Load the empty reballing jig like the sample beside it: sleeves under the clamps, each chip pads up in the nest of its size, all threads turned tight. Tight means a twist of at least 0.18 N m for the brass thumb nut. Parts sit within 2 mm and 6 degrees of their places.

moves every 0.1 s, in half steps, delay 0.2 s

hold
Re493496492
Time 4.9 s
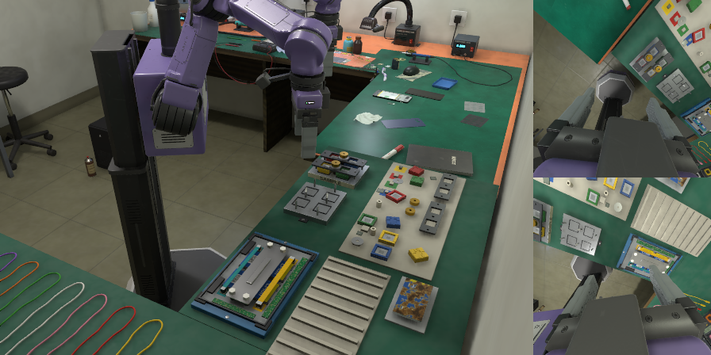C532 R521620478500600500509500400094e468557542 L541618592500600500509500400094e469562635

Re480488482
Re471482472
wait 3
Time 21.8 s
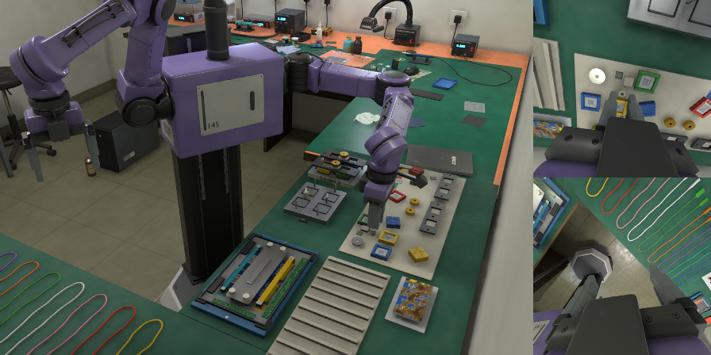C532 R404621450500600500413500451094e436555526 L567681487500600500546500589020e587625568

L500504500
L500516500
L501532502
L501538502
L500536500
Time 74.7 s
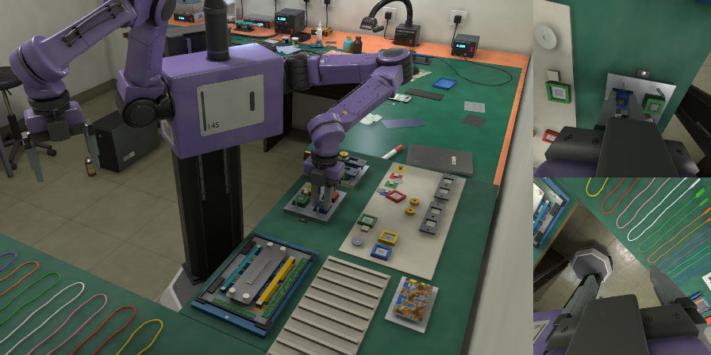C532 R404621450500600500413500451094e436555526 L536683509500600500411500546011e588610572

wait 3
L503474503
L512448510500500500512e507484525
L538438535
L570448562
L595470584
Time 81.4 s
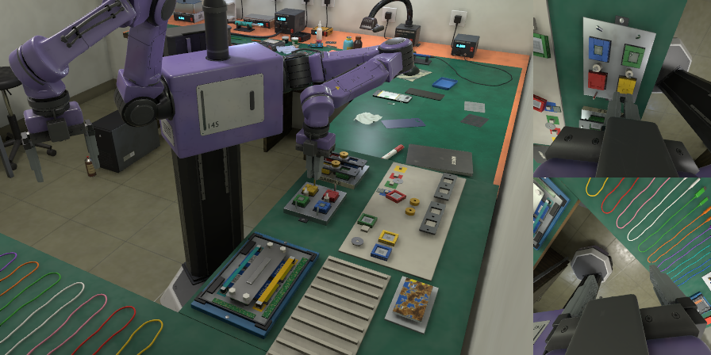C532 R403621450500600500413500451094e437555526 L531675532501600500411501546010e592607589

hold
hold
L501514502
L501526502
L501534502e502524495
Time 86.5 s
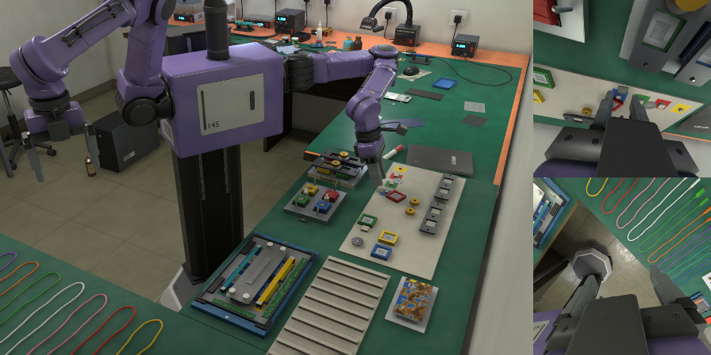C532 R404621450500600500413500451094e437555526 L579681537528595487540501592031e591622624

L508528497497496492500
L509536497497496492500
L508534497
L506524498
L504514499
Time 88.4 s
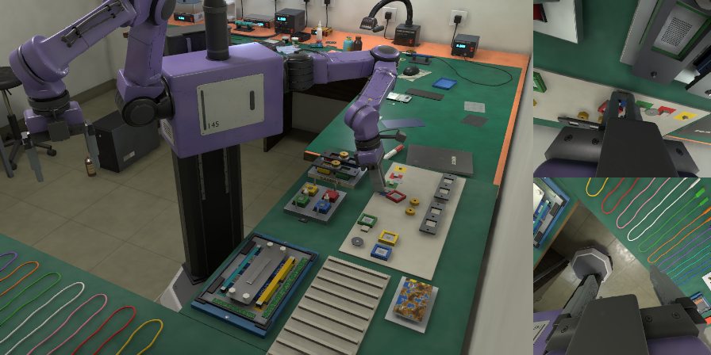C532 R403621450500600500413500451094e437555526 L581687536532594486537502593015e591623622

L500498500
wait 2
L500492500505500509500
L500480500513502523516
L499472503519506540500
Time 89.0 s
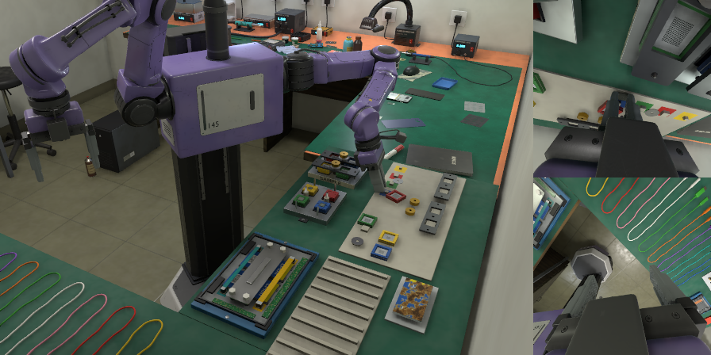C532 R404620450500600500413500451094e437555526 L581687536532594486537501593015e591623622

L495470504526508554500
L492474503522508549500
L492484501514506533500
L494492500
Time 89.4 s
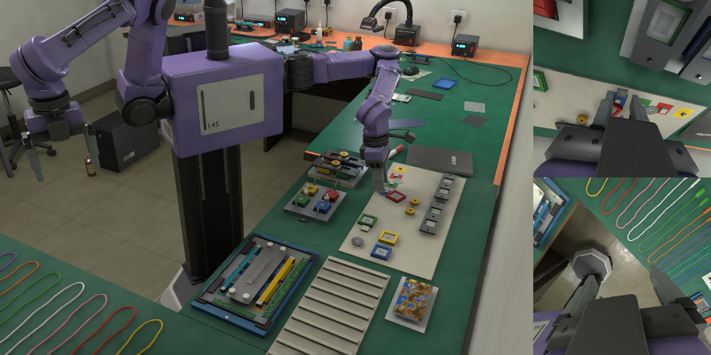C532 R404621450500600500413500451094e437555526 L581684537515599494539500592031e591622621

hold
hold
hold
L502516499500496500500
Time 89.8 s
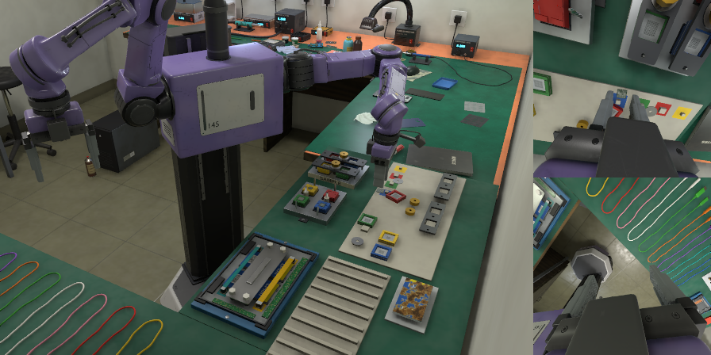C532 R404621450500600500413500451094e437555526 L579682537501600500542500591031e592621620

L501532497500492500500
L499540498
L497536499500494500500
L498526501
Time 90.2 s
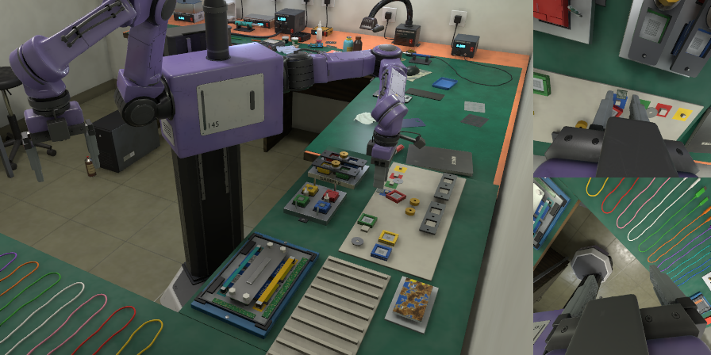C532 R404621450500600500413500451094e437555526 L580684537501600500540500592031e592621619

L500514500
L500508500
hold
hold
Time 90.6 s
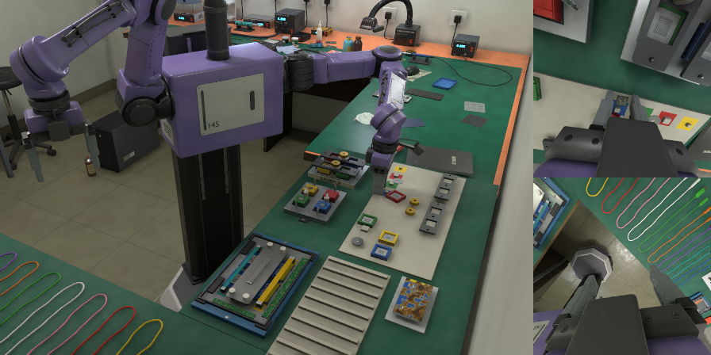C532 R404621450500600500413500451094e437555526 L580689537501600500538500593031e592622619

L500502500500500500485
hold
hold
hold
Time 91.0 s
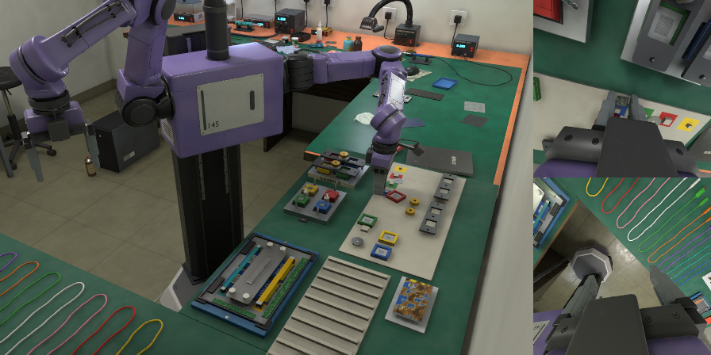C532 R404621450500600500413500451094e437555526 L580689537500600500538500593019e592622619

hold
L500502500500500500496
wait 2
L490478497500484500500
L480456492500464500500
L458442484500438500500
L439444478500418500500
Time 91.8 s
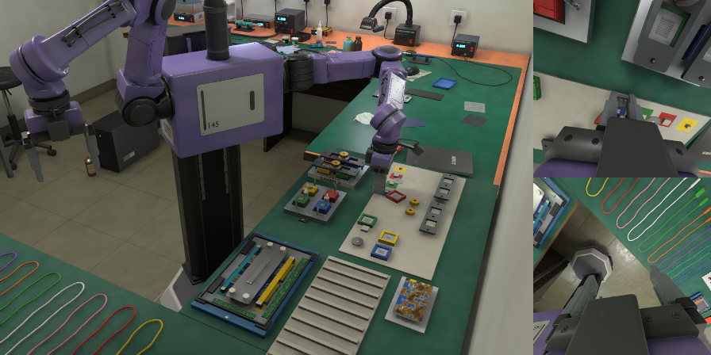C532 R404621450500600500413500451094e437555526 L579688536500600500534500594019e592622619

L423456471501406502500
L414468468501400502500e509478439
L411478467501398502500
L408482466500396500500
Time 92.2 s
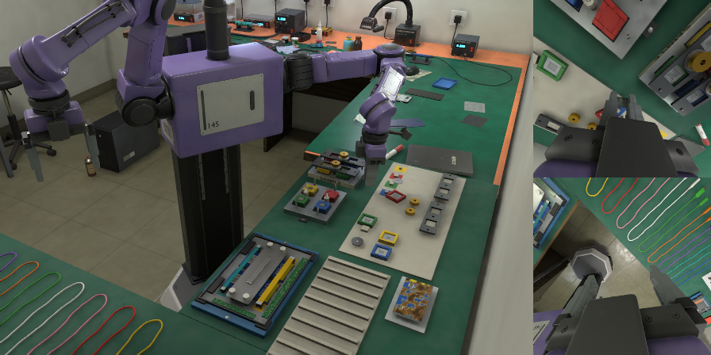C532 R403620450500600500413500451094e437555526 L570679533500600500492500600019e593619614

L406484464500396500500
L408488466500398500500
L414494468498406501500e492468422
L426498474498418501500e490474431
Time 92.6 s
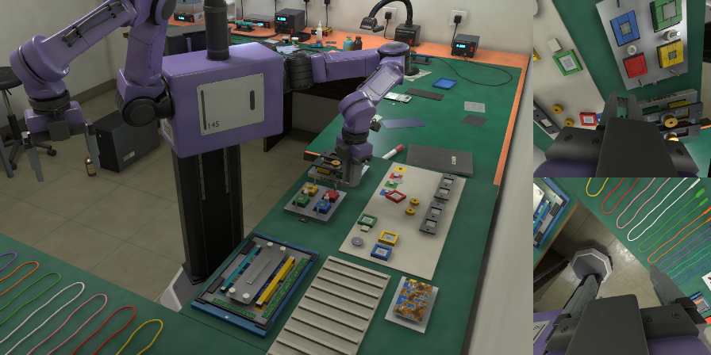C532 R404620450500600500413500451094e437555526 L555676527501600500440500580019e594614602

L451500482499442503500
L473500491
hold
L498500501500496500500
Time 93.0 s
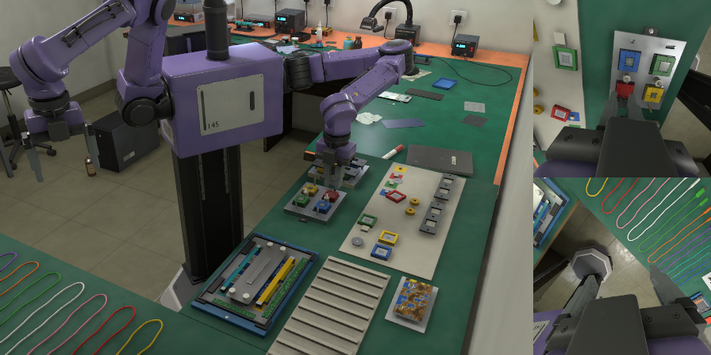C532 R403621450500600500413500451094e437555526 L544676523500600500412500548019e593609591

hold
hold
hold
L499514498
L497526499500502500500
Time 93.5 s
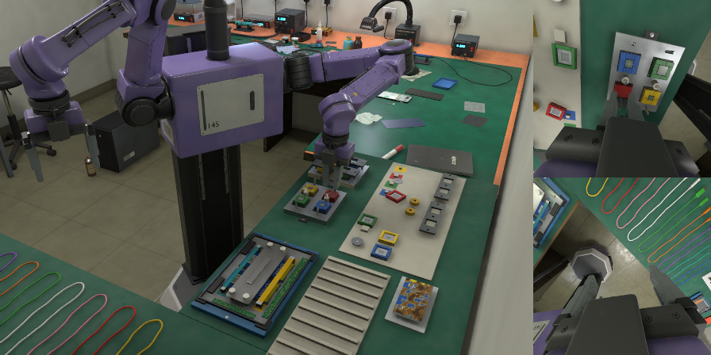C532 R404621450500600500413500451094e436555526 L543676523500600500411500545019e593609590

L497534499
L497534499
L499526498
L500520500
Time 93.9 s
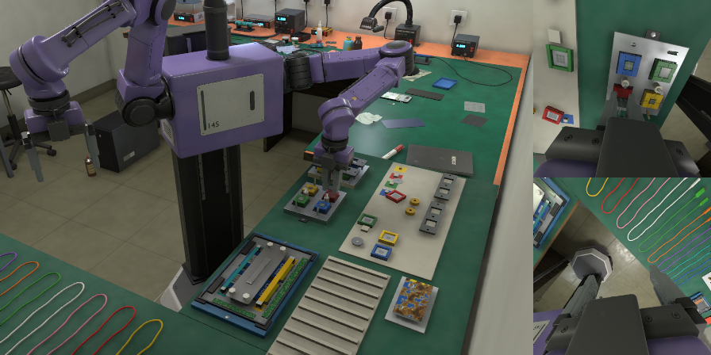C532 R404621450500600500413500451094e436555526 L543680523500600500411500546019e593610589

hold
hold
hold
hold
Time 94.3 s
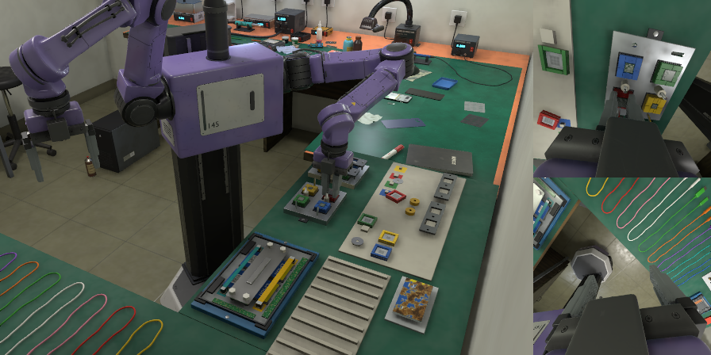C532 R404621450500600500413500451094e436555526 L543683523500600500411500546019e593611588

L500500500500500500510
L500500500500500500503
L500500500500500500490
L500500500500500500494
hold
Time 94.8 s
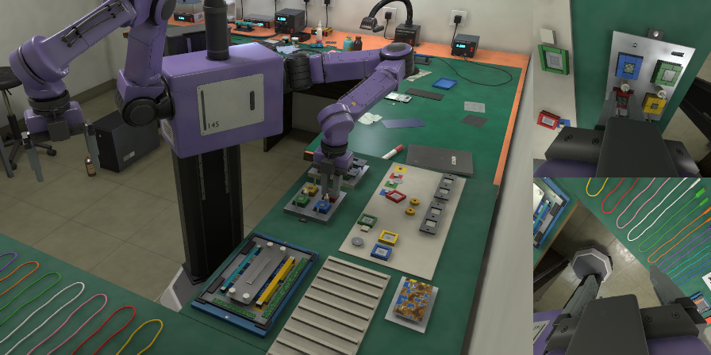C532 R404621450500600500413500451094e436555526 L543683523500600500411500546014e593611588

hold
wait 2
L501478497
L506458493500500500535
L528452471e497488499
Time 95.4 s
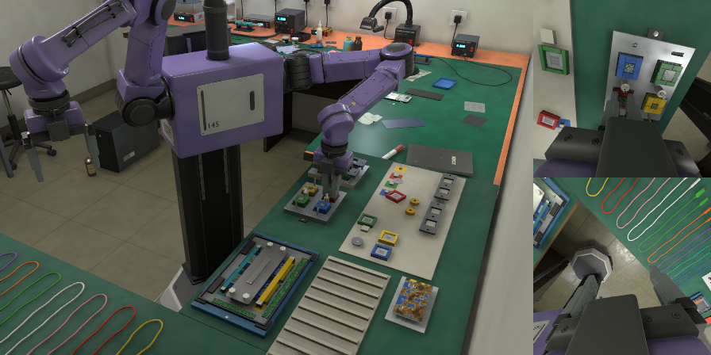C532 R404621450500600500413500451094e436555526 L543683523500600500411500546016e593611588

L551464447500502500500
L571486427
L580506417500504500500
L582518416e494514460
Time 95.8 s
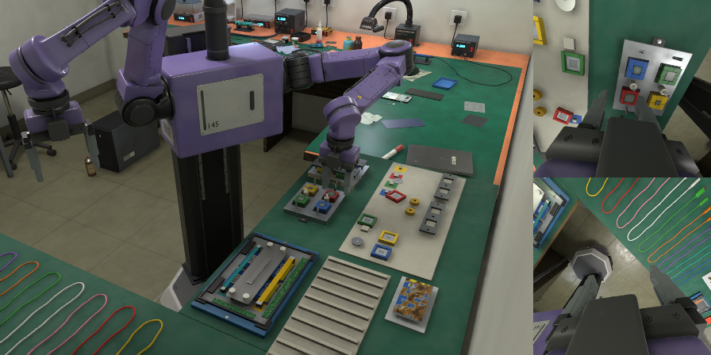C532 R403620450500600500413500451094e436555526 L548676518500600500411500546051e592609588

L576524423e494520460
L564524436499502498500
L550524450
L531516467
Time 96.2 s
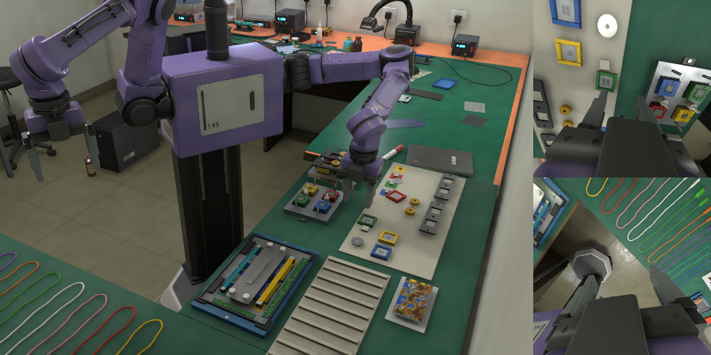C532 R404621450500600500413500451094e437555526 L560679505500600501412499548051e591611582

hold
hold
L502502499
hold
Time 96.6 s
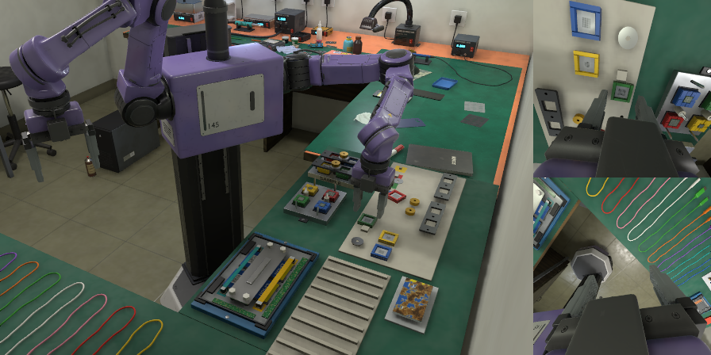C532 R404621450500600500413500451094e436555526 L565681500500600501412500548051e591612578

hold
L500516500
L500530500
L498538501500502500500
L500536500
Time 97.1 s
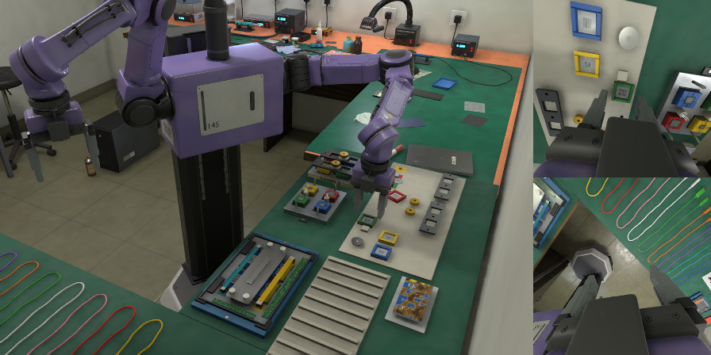C532 R404621450500600500413500451094e436555526 L566682500501600500412500548051e591613578

L500526500
L500516500
hold
hold
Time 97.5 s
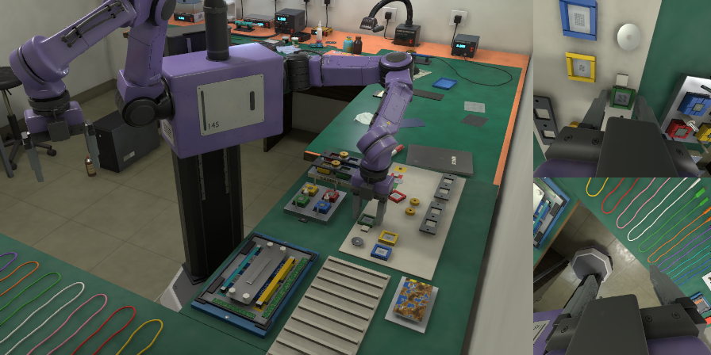C532 R404621450500600500413500451094e436555526 L565687500500600500413500549051e591615578

hold
L500500500500500500485
hold
hold
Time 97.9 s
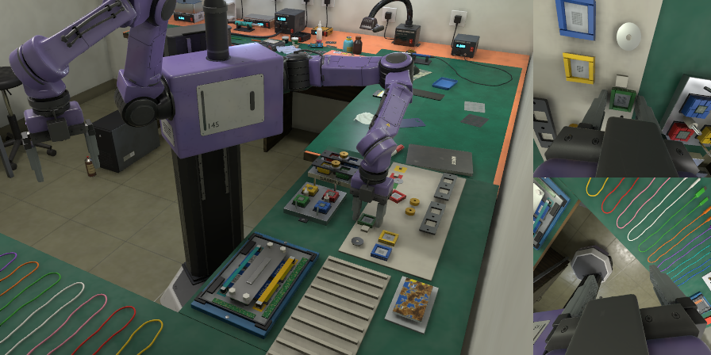C532 R404621450500600500413500451094e436555526 L565688500501600500413500549051e591615577

hold
L500500500500500500496
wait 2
L492476503e502498506
L481454507500498500500
L452438520
L423436533
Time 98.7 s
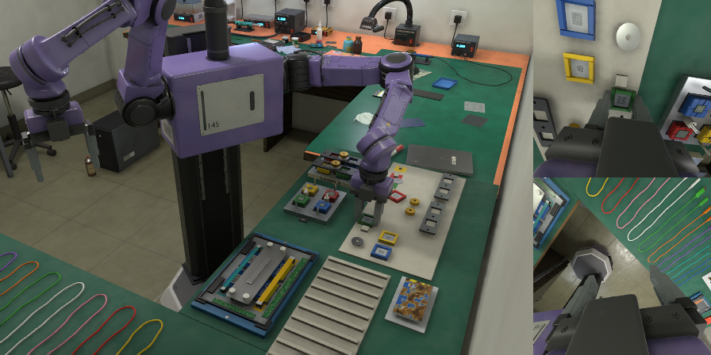C532 R404620450500600500413500451094e436555526 L565687500500600500413500549040e591615577

L399446544500498500500
L386458549501498502500
L380468551e489470487
L378474551501498502500e486472480
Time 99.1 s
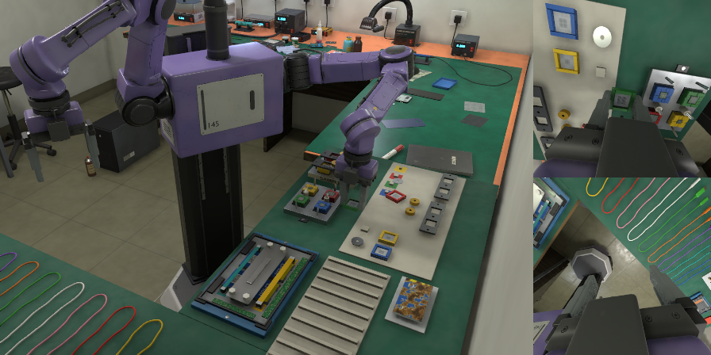C532 R404621450500600500413500451094e437554526 L553677505501600500412501548040e590610579

L381482552501496502500e480474469
L386488549e478474463
L406504541e481482465
L430514530e484492468
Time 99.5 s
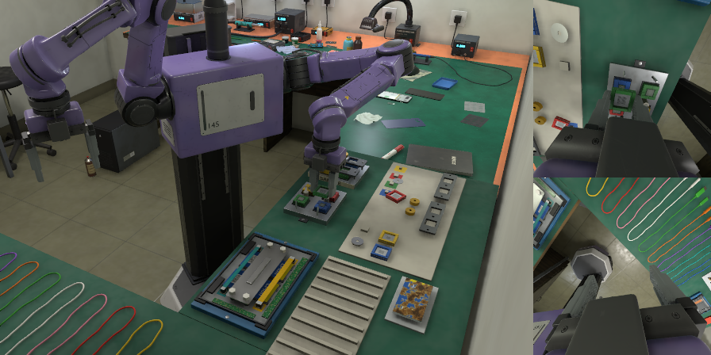C532 R404620450500600500413500451094e437555526 L534673513500600500411500547040e588605576

L460516519e491500480
L480512509
hold
hold
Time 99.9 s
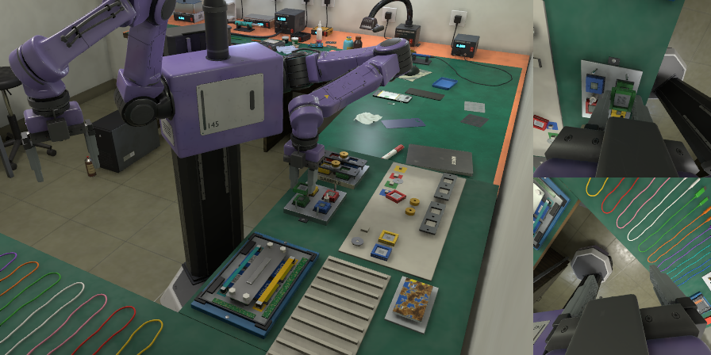C532 R403621450500600500413500451094e437554526 L523675517500600500411500546040e586603571

hold
L500516500
L500530500
L500540500
L500540500
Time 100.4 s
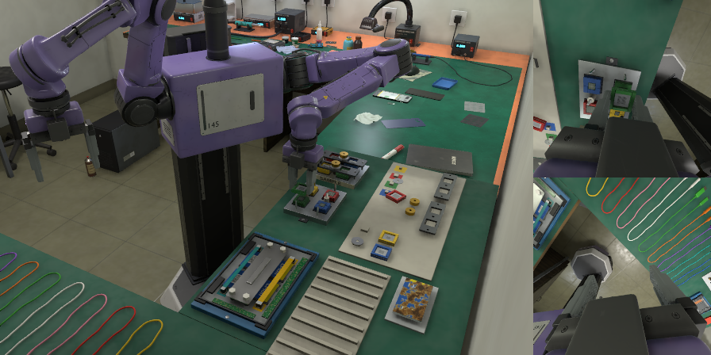C532 R404621450500600500413500451094e437555526 L523676517500600500411500546040e586603571

L500532500
L500522500
L500512500
hold
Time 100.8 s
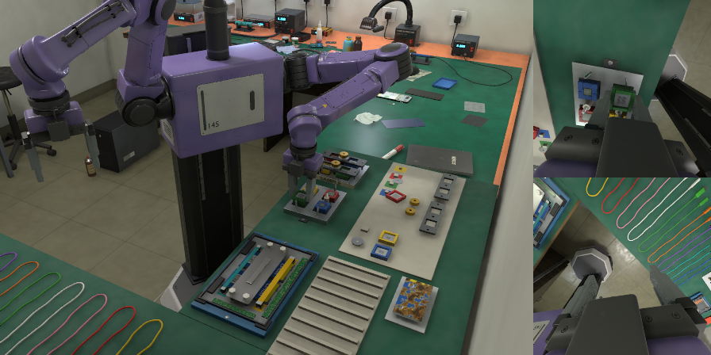C532 R404621450500600500413500451094e436555526 L523682517500600500411500546040e586606569

L500502500
hold
hold
L500500500500500500510
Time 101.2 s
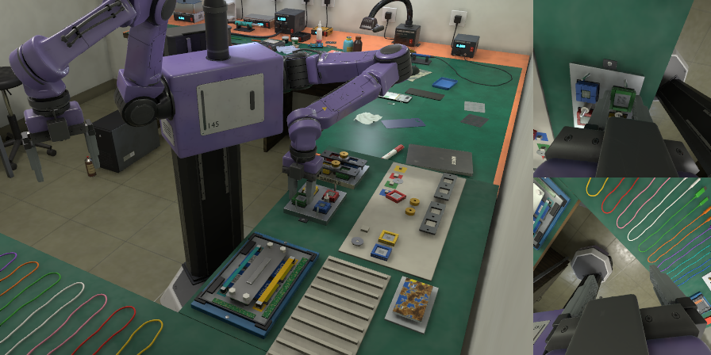C532 R404621450500600500413500451094e436555526 L523683517500600500411500546040e586606569

L500500500500500500506
hold
hold
L500488500e501500502
L502464499e502486510
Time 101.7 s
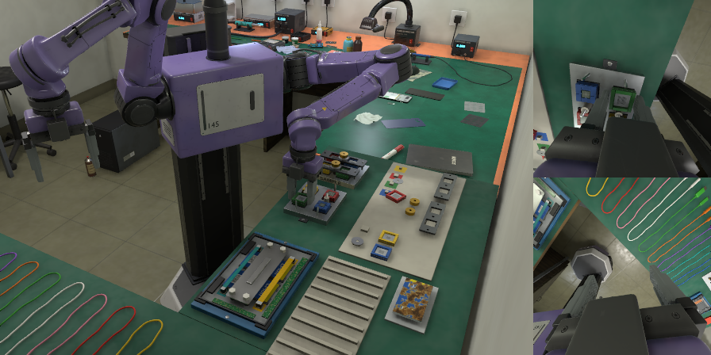C532 R404621450500600500413500451094e437555526 L523684517500600500411500546046e586606569

L515450484e500484511
L542450457e499486509
L565466429500500500505e501500502
L583484412e500510494
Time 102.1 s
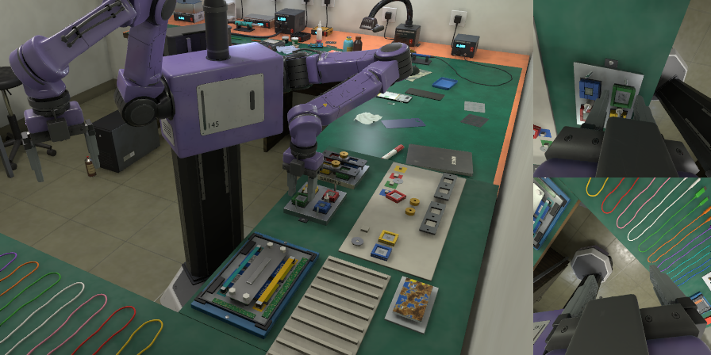C532 R404621450500600500413500451094e437555526 L523680517500600500411500546046e586605570

L591500405e499522485
L593508404e494522477
L593512404e491526471
L592512402e487526464
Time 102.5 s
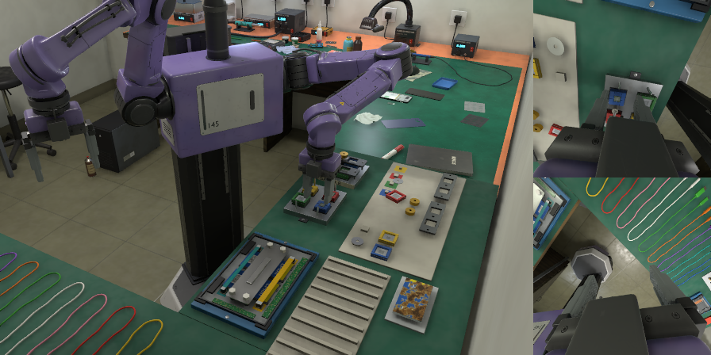C532 R404621450500600500413500451094e437554526 L535675505500600500411500546046e586606570

L592514402e482526458
L592514402e475524450
L591514405e472526448
L588516408e467526446
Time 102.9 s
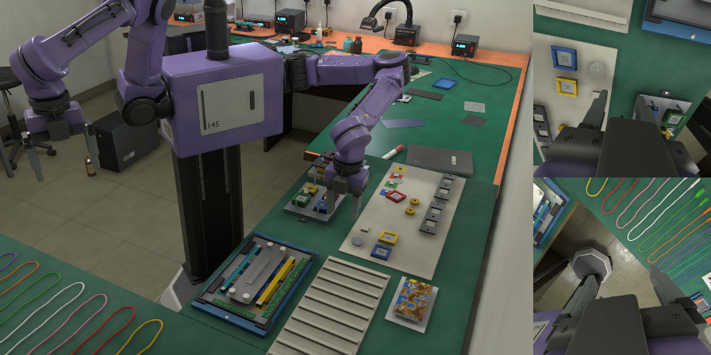C532 R404620450500600500413500451094e437555526 L549677489499600500411499546051e584610565

L577516418e465526447
L562518432e467528450
L544514452
hold
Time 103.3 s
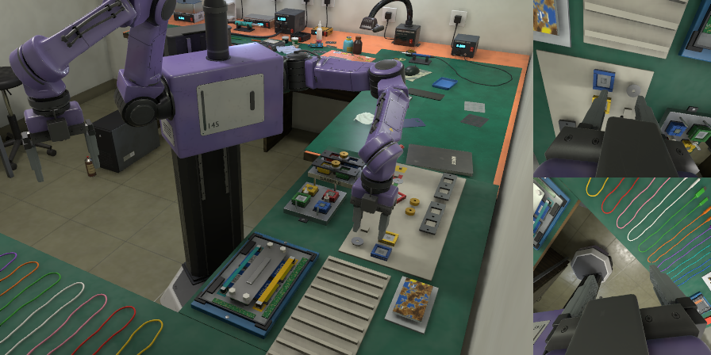C532 R404621450500600500413500451094e436555526 L563680475499600501411499546051e579614556

hold
hold
hold
hold
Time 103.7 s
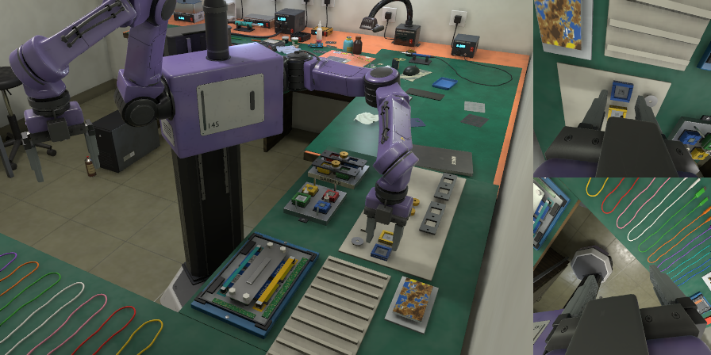C532 R404621450500600500413500451094e436555526 L569681469500600500411499546051e576617552

L499518498
L499532498
L500540500
L500536500
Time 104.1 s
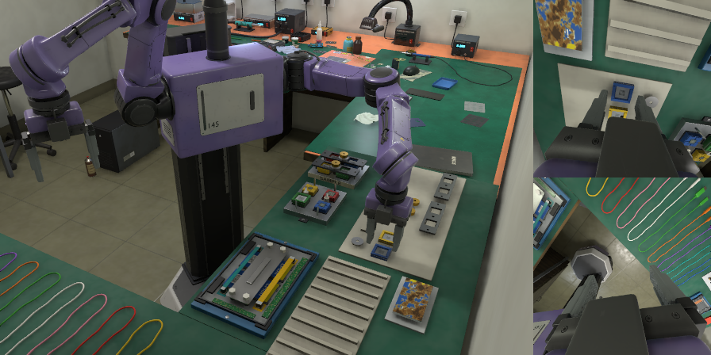C532 R404621450500600500413500451094e437555526 L569682469500600500411500546051e576617552

L500526500
L500516500
hold
hold
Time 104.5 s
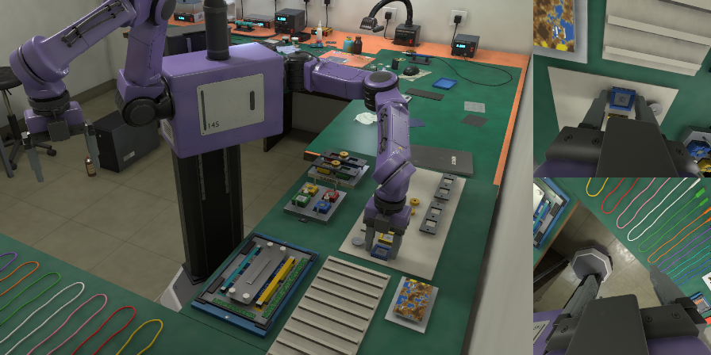C532 R404621450500600500413500451094e436555526 L569688468500600500411500546051e576619551

hold
L500500500500500500486
hold
hold
hold
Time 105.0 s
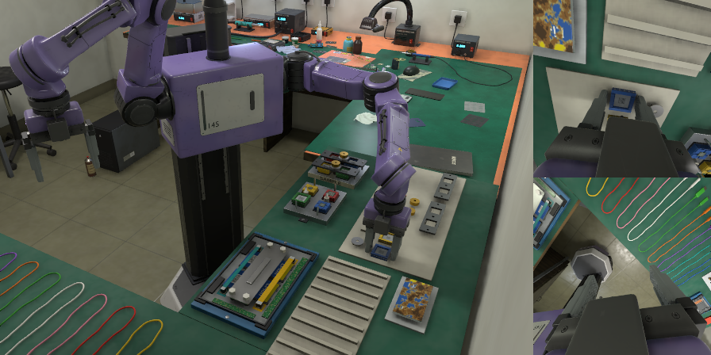C532 R404621450500600500413500451094e436555526 L569689468500600500411500546049e576619551

hold
L500500500500500500496
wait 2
L492478512
L482458526
L460446553e533466543
L440450580e541464559
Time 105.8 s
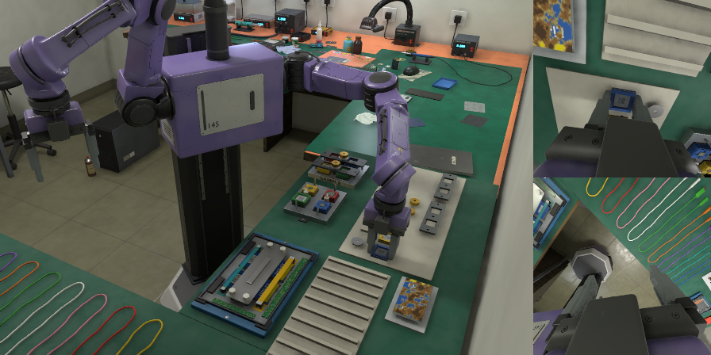C532 R404621450500600500413500451094e436555526 L568688469500600500411500546040e576619551

L424460600e544468567
L417470611e538464567
L414476615e532468565
L413480615e526472559
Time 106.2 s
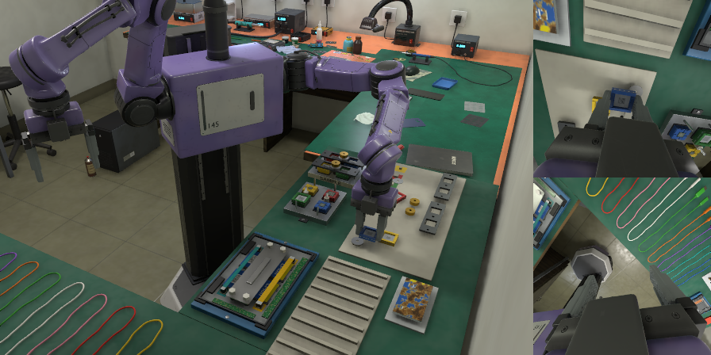C532 R404621450500600500413500451094e436555526 L561680479500600499411501546040e582613560

L414482613e522478554
L418484607
L431490591
L446494573
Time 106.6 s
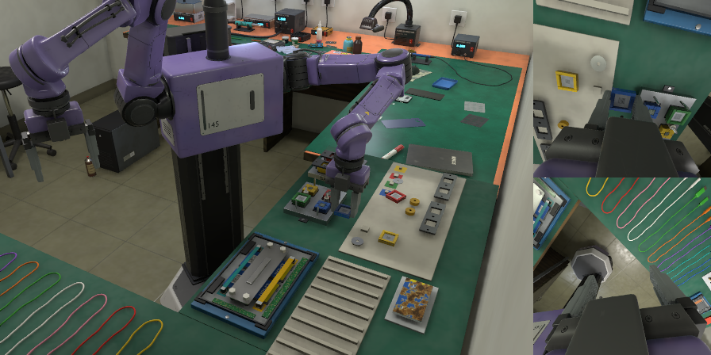C532 R404621450500600500413500451094e436554526 L547677496500600499411501546040e587609570

L466500547
hold
hold
hold
